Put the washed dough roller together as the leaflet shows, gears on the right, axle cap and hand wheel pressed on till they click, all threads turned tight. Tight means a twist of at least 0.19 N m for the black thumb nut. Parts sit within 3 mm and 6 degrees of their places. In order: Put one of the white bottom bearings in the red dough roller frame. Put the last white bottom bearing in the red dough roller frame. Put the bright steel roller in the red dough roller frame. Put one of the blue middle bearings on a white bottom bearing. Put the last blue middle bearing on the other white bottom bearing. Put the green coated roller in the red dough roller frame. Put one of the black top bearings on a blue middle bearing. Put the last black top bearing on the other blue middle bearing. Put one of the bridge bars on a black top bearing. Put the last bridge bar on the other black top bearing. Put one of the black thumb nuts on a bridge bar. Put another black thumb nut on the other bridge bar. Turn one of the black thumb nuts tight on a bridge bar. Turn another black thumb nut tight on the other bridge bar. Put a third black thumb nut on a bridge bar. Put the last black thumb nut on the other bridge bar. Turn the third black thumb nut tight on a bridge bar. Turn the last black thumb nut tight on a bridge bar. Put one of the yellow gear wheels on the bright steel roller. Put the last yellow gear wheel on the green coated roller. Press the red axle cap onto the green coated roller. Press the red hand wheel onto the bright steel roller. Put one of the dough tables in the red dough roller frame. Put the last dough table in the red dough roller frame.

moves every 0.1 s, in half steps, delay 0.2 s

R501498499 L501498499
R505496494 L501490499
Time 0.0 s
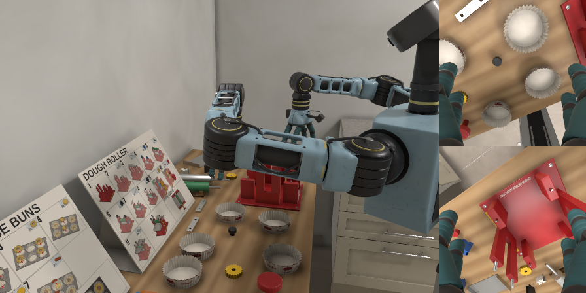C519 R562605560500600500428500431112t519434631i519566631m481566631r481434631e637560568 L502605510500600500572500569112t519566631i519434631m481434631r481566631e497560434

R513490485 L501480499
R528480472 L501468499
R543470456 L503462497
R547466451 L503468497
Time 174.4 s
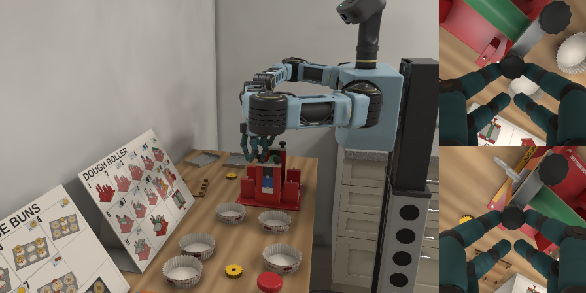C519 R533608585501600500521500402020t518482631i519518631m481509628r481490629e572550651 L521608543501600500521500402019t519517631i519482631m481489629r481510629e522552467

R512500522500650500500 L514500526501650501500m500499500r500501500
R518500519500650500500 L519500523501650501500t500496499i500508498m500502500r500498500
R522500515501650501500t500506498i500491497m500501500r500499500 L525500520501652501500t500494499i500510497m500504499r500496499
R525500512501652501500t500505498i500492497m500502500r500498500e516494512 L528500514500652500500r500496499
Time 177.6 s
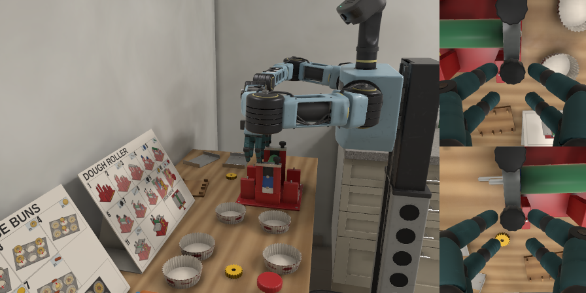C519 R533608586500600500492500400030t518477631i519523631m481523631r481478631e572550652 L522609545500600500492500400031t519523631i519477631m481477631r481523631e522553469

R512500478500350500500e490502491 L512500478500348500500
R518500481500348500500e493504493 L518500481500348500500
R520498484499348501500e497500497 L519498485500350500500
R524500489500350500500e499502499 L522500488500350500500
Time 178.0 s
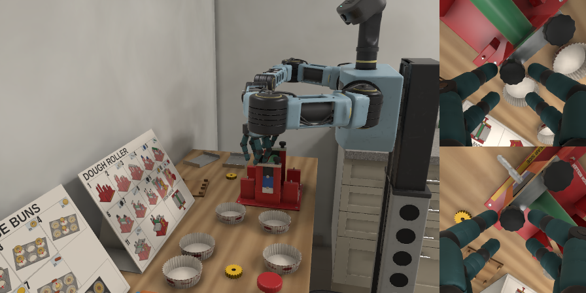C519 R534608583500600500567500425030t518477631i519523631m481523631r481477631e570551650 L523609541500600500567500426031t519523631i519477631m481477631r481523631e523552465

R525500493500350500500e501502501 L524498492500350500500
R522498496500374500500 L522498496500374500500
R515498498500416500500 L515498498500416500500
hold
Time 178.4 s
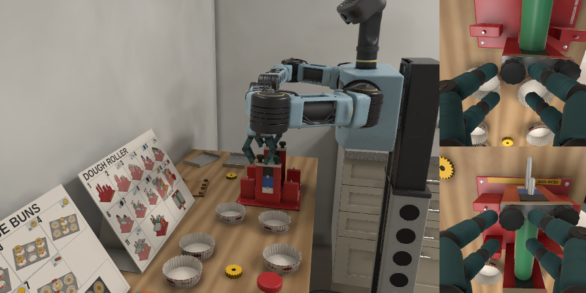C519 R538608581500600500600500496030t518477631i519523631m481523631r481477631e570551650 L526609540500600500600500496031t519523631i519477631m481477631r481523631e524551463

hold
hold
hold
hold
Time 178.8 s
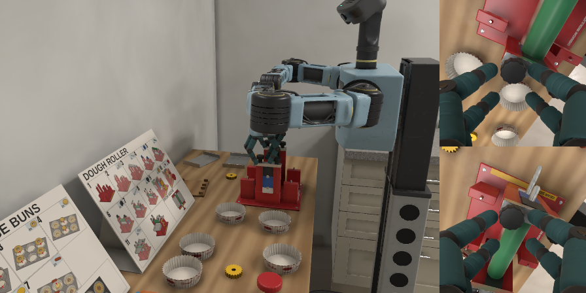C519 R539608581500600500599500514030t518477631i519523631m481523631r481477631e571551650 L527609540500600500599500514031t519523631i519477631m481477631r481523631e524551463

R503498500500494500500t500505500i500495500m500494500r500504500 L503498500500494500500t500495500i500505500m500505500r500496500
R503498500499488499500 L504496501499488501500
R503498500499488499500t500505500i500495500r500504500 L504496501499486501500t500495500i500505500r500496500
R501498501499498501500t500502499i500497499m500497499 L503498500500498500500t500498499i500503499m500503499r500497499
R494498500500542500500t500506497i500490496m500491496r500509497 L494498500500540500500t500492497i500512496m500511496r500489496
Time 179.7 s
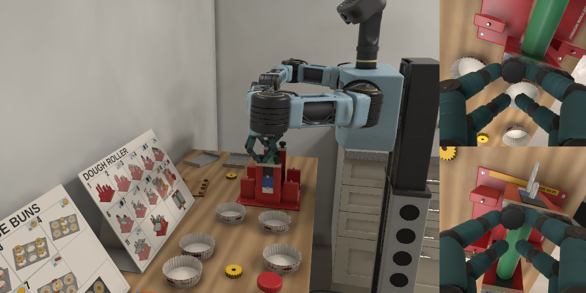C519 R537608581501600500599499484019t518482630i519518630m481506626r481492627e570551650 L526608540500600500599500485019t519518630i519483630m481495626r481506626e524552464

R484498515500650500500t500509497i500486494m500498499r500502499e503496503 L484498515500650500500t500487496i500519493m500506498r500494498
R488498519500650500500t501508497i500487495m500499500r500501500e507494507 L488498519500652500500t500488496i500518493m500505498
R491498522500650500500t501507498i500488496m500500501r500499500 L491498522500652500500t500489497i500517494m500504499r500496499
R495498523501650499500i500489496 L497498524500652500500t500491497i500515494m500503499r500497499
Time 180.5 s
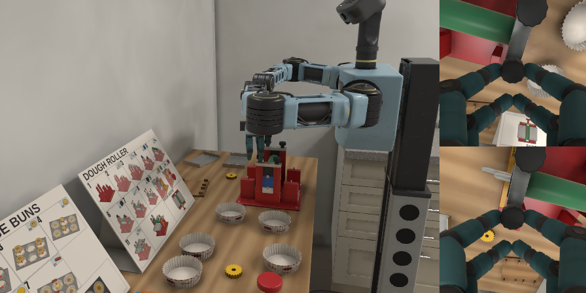C519 R533608587500600500479500402020t519482630i519518630m481507627r481491627e573550652 L522608546500600500480500402019t519518631i519482631m481493627r481507627e522553469

R519498518500650500500t500507498i500489496m500499500r500501500 L519498518500652500500t499496499i500507498m500496501r500504501e494500522
R523498513501650499500t500508497i500488495m500498499r500502499 L523498513500652500500e496498513
R524498509501652499500e513494509 L524498509500652500500t500496499i500506498m500497501r500503501e495498512
R526498505501652499500t500507498i500488496m500499500r500501500 L527498503500650500500i500507498e499498507
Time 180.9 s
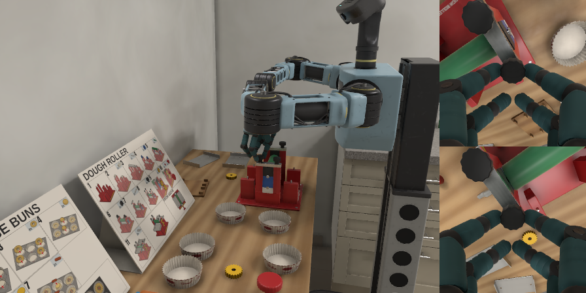C519 R535608590500600499415500448020t519482630i519518631m481506627r481491627e576549655 L524608549500600500415500448020t518518631i519482631m481490628r481511629e521553472

R525496499500652500500 L525498499500650500500t500495498i500508497m500501500r500499500e499504504
R525498493500650500500t500508497i500487495m500498499r500502499 L525498493500650500500e500504500
R524498489500644500500m500499499r500501499 L524498489499644499500e501500496
R517498491500606500500t500507498i500488496r500501500 L517498491500606500500i500509497
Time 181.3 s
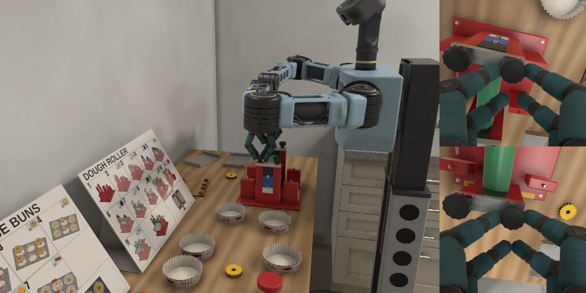C519 R539608591500600500404500527020t518482630i519518630m481506627r481491627e578548656 L528608549500600500403500526020t518518631i519482631m481489629r481512629e521554473

Ri500489496m500501500r500500501 L511498494500562500500t500494498m500502499r500498499
Ri500488496m500499500r500501500 Lt500493498i500510497
R504498498500508500500m500499500 Lt500492498i500511496m500503499r500497499
hold
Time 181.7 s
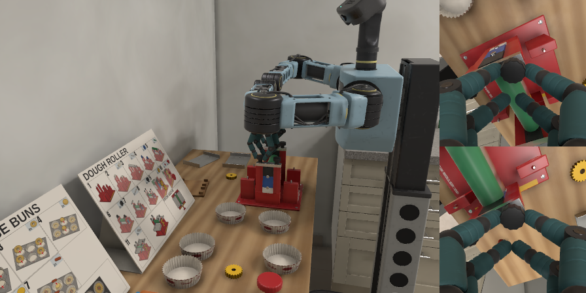C519 R541608590500600500425500566020t518482631i519518630m481506627r481491627e578548656 L530608548500600500425500566020t518518631i519482631m481491628r481510628e521553472

Rt500506498i500490496m500501500r500499500 Lt500493498m500501500r500499500
Ri500491497 Lt500494498i500510497m500499500r500501500
Rm500502501r500498501 Lt500495499i500508498m500497501r500503501
Lt500496499i500506498m500496501r500504501
Ri500490496m500500501r500501500 Lr500504501
Lt500497499i499505498m500497501r500503501
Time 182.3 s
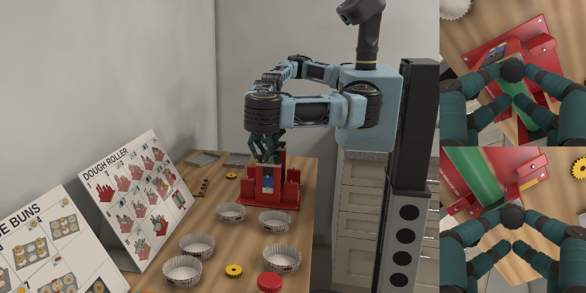C519 R541608590500600500426500567020t518482631i519518630m481507627r481490628e578548656 L530608548500600500426500567020t518518631i519482631m481491628r481510628e521553472

R503496497 Lt500496499i499506498
Ri500490497r500499500 Lt500495498i499508497m500500501r500499500
Lt500494498i499509497m500502499r500497499
Rt500505499i500491498m500501500r500498501 Li499509497m500503499
Ri500491497m500502500 Li499509497
Rr500498500 Li499509497m500501500
R504498498500504500500t500502499i500496499m500501500r500499500 L503498497500504500500t500497499i500504499r500501500
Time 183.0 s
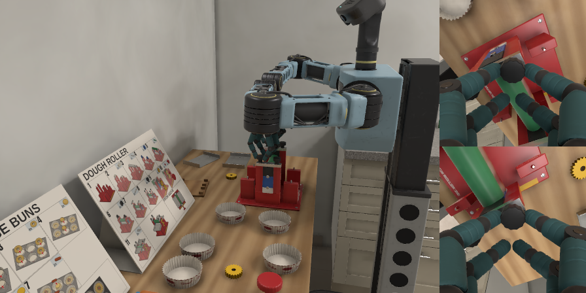C519 R541608589500600500426500567020t518482631i519519631m481509628r481489628e578548656 L530608548500600500426500567020t518518631i519482631m481490628r481510628e521553472

R504498498500512500500t500500499i500499500m500499500r500501500 L503498497500512500500t499500500i500499500m500499500r500501500
R500498500500490500500t500498500i500502500m500501500r500499500 L501498499500490500500t500502500i500498500m500497500r500503500
R494498503500444500500t500496500i500504500m500503500r500497500 L494498503500444500500t500504500i500496500m500495501r500505501
R488500508500398500500t500496500m500504500r500496500e500504503 L488500508500396500500t500504500i500496500m500495501
R482500508500368500500t500498500m500505501r500495500e497504500 L482500508500368500500i500498500m500496500r500503500
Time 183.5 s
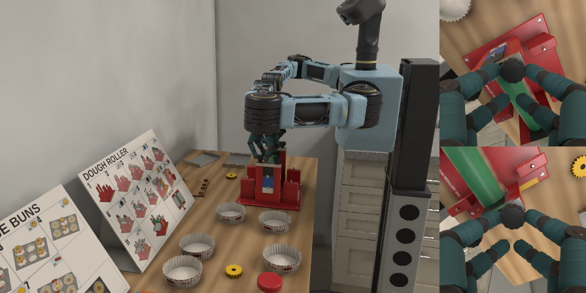C519 R541608589500600500423500563025t518480631i519521631m481509628r481488628e578548656 L530608548500600500422500563025t518520631i519479631m481488629r481513629e521554472

R479500505499354501500t500499500m500509502r500494502e494502495 L479500505500356500500t500501500m500494501r500505501
R479500500499350501500m500509502r500494502e490504491 L479500500500352500500m500494501r500506501
R480498495499350501500m500508502r500494502e487506488 L478498494499350501500m500494502r500506502
R480498490500350500500e482508487 L480498490499348501500
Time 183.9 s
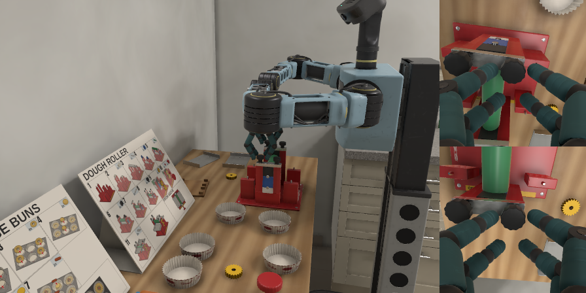C519 R538608590500600499400500495029t518478631i519523631m481517630r481482630e577548656 L526608549500600500400500495030t518523631i519477631m481482630r481518630e521553473

R482498487500350500500m500503501r500497501e482506487 L482498487499348501500m500497501r500503501
R484500482500348500500e481506485 L485500484500348500500
R489498479499348501500e481504482 L489500479501350501500
R493498478499348501500t500499500m500501500e482504484 L492498476501350501500
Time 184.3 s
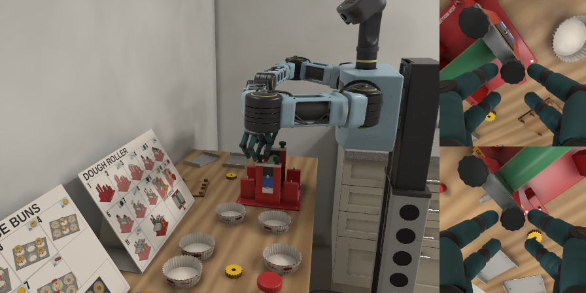C519 R535608589501600500435500424029t518478631i519523631m481522631r481478631e574549654 L523608548500600499436500423030t518523631i519477631m481478631r481522631e521553471

R498498476500350503500e484504485 L499498475500350500500
R503500476500350503500e485506487 L503498476500350500500
R509500476499350501500e485504484 L507498477500350500500
R512500478500350500500 L512498478500350500500
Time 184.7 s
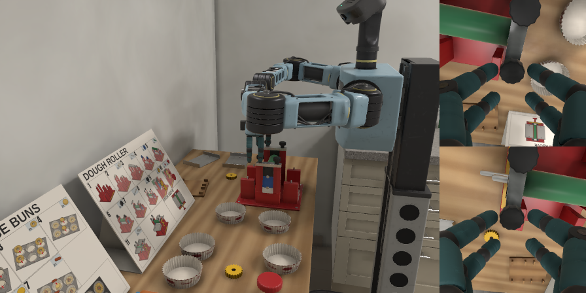C519 R533608585500600500511500401030t518477631i519523631m481523631r481477631e572550651 L522608544500600500512500401030t518523631i519477631m481478631r481523631e522553467

R518498481500348500500 L518500481500348500500
R520498484500348500500 L520498484500348500500e506494484
R524498489500348500500 L522500488500348500500
R525500493499350501500e501504501 L524498492500350500500
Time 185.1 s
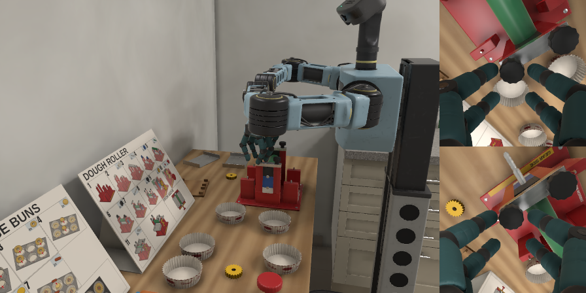C519 R535608582500600500580499440030t518477631i519523631m481523631r481477631e570551650 L524608541500600500580500440030t518523631i519477631m481478631r481523631e524553464

R521500498499374501500e504498504 L522500496499374499500
R515500498499418501500e503498503 L514500499499418499500
L508500500500458500500
hold
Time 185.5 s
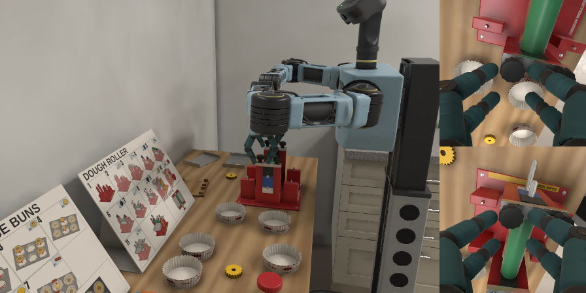C519 R538608581500600499600500507030t518477631i519523631m481523631r481477631e571551651 L527608540500600500600500507030t518523631i519477631m481478631r481523631e524552463

R503500500500496500500
hold
hold
hold
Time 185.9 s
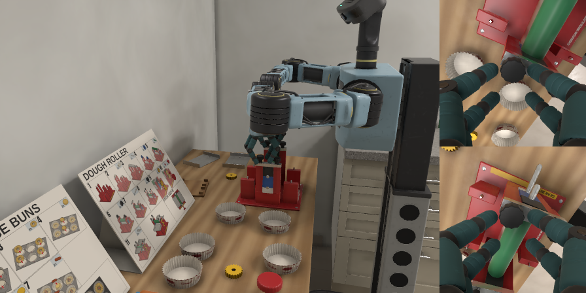C519 R539608581500600499599500513030t518477631i519523631m481523631r481477631e571551651 L527608540500600500599500514030t518523631i519477631m481478631r481523631e524551463

hold
hold
hold
R500500500
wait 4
R504498501501492501500t500504500i500495500m500495500r500505500 L504498501500492500500t500495500i500505500m500505500r500495500
R504498501501484501500 L504498501499486499500
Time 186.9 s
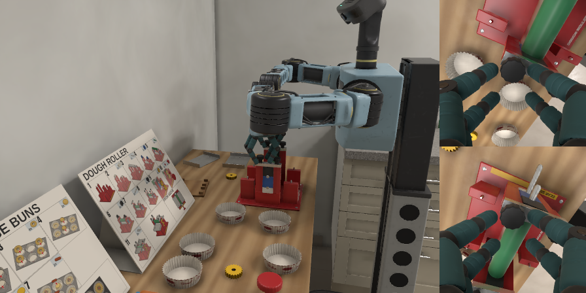C519 R538608581500600499599500513030t518477631i519523631m481523631r481477631e571551651 L527608540500600500599500514030t518523631i519477631m481478631r481523631e524551463

R504498501501484501500t500504500i500495500r500505500 L504498501499486499500t500495500i500505500r500495500
R503498500501498501500i500496499m500497499r500504499 L503500500499498501500t500494498i500509497m500509497r500491497
R494500500500540500500t500509497i500484494m500485494r500515494 L494500500500540500500t500488495i500520492m500518493r500482493
R489500501500588500500t500517493i500473487m500475488r500525488 L487500499500588500500t500485494i500523490m500521491r500480491
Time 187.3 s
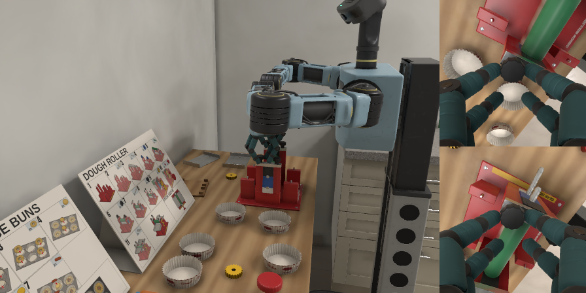C519 R539608581500600500598500519023t518480631i519519631m481518631r481483631e571551651 L528608540501600500598500519021t518518631i519481631m481483631r481516630e524551464

R482500502500624500500t501517492i500473486m500477488r500523488e496498496 L482498502500624500500t500489496i500519492m500511495r500489495
R480498507500642500500t501516494i500475488m500487494r500513494e495494493 L480498507500642500500t500491497i500515494m500502499r500498499
R481498512500648500500t500514496i500478491m500491497r500509497e501490501 L481498512500648500500t500494498i500512496m500499501r500501501
R484498515501650501500t500512496i500480492m500493497r500507497 L484498515500650500500t500495498i500509497m500497501r500503501
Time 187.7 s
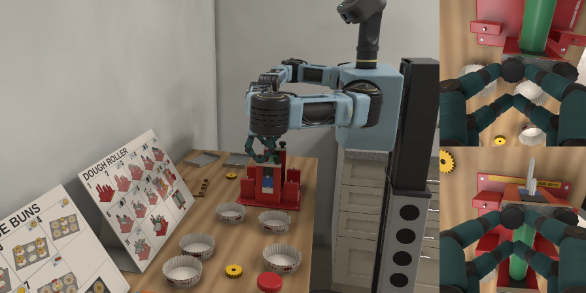C519 R536608581500600500594500466019t519483630i519517630m481506626r481495626e570551650 L525608540500600499594500466019t518517630i519482631m481494627r481506627e524552464

R487498520501652501500t500511496i500482493m500494497r500506497 L488498519501652499500t500496498i500508497m500497501r500504501
R491498522501652501500t500509497i500484495m500497499r500503499 L491498522501652499500t500496499i500507498m500497501e493500523
R497498524499650501500t500507498i500487496m500499500r500501500 L497498524501652499500t500495498i500509497m500499500r500501500e492498520
R502498524499650501500t500506498i500488496m500501500r500499500 L502498524500650500500t500492497i500513495m500503498r500496498e491498527
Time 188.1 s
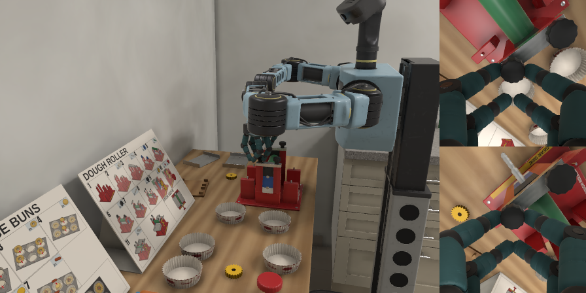C519 R533608584500600501540501408019t518482630i519518631m481507627r481494627e571550650 L522608543501600499540499408020t518518630i519482631m481491628r481510628e523553467

R508498524499650501500t500505499i500490497m500502501r500498501 L507498522501650501500t500491497i500514495m500505498r500494498e493502526
R511498524500650500500t500504499i500491497m500503501r500497501 L511498524500650500500t500489497i500517494m500507498r500493498e492502520
R516498520500650500500i500492497r500497501 L516498520501652499500e494502522
R519498518500652500500i500493498m500503501r500497501 L519498518500652500500i500516494m500504499e494504522
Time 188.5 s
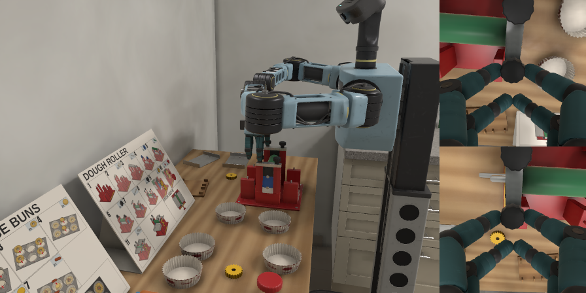C519 R533608588500600500461500408021t518482631i519518631m481509628r481492628e573549653 L522608546500600500461500408019t518518630i519482631m481493627r481507627e521553470

R523498513500652500500t501504499 L523498513500652500500t500492497i500514495m500501499r500499499e496502513
R524498509500652500500i500492498e515494511 L524498509500650500500t500494498i500510496m500498500r500502500e495502512
R526500505500650500500i500491497m500499500e512496508 L527498503500650500500t500495499i500508498m500496502r500504502e497502506
R525498499500650500500t500504499m500499500e509492505 L527498500501650499500t500496499i500507498m500496502r500504502e496502504
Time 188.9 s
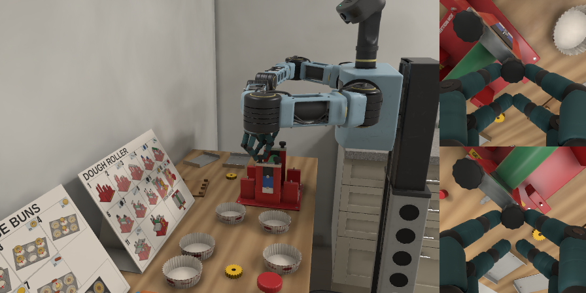C519 R536608590500600500406500466021t518482631i519519631m481511629r481490629e576549655 L525608549500600499406500466020t518518631i519482631m481493627r481507627e521553473

R525500493500650500500e506494505 L525498493501650499500t500495499i500508498m500498501r500502501
R525498490500644500500e503496503 L524498489501644499500m500499500r500501500
R518498492500606500500e501498501 L517498491500606500500i500507498m500499500r500502500
R511498494500562500500i500492498m500501500e500498500 L511500494500562500500t500496499i500506498m500498501r500502501
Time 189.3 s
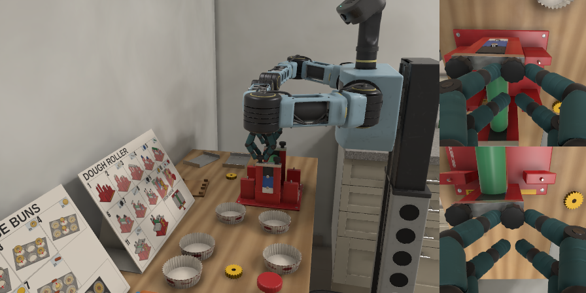C519 R540608590500600500410500544021t518482631i519519631m481510629r481490629e578548656 L529608549500600500410500544020t518518631i519482631m481490629r481510629e521553473

Ri500493498r500499500 Li500505498m500497501r500503501
Rt500503499
hold
Rt500504499i500492498 Li500506498
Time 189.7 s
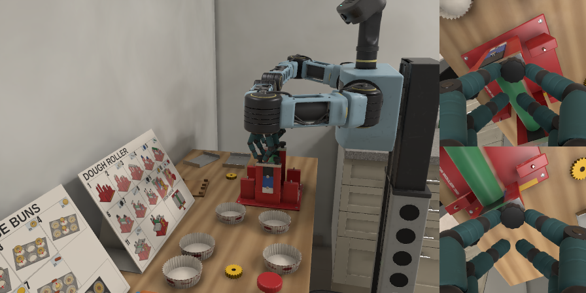C519 R541608590500600500425500567021t518482631i519519631m481511629r481489629e578548656 L530608548500600500426500567021t518518631i519482631m481488629r481513629e521553472

Rt500503499i500494498r500501500 L501498499500502500500t500497499i500505499m500501500r500499500
R503498497501508501500t500501500i500498500 L503498497500508500500t500499500i500502500
Rt500499500i500501500m500501500r500499500 L503498497500506500500t500501500i500499500m500499500r500501500
R499500501500470500500t500497500i500503500m500503500r500496500 L499500501500468500500t500503500i500497500m500496500r500504500
R490500505500420500500t500495499i500504499m500505500r500494500 L492500506500420500500t500505500i500495500m500494500r500506500
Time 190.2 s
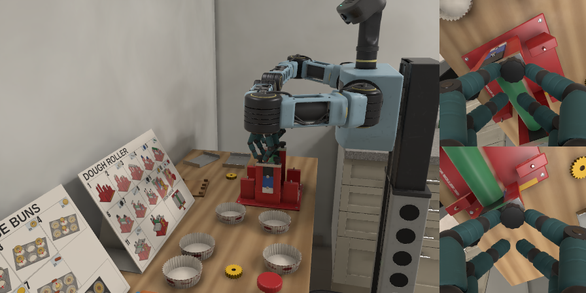C519 R541608589500600500427500568023t518481631i519520632m481511629r481489629e577548656 L530608548500600500427500569022t518519631i519481631m481488630r481513629e521553472

R485500508500378500500t500497500 L485500508499380501500i500497500
R480500507500358500500i500502500m500506501r500494501e494506495 L480498507499360501500t500501500m500495501r500505501
R479500502500352500500m500506501r500494501e493502493 L479498502499352501500m500495501r500504501e497496503
R477498498500350500500m500506501r500495501e488500489 L477498498500350500500r500504501e501494496
